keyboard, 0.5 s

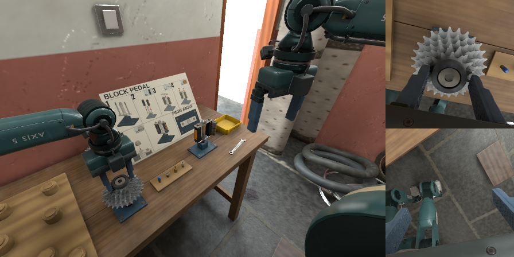R 187 203 332, 0 100 0, 91 0 41, 110. L -207 386 310, -1 100 1, 73 0 68, 53. Base. Camera 507, 0 56 83, 100 0 0

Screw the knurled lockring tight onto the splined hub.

L> q53
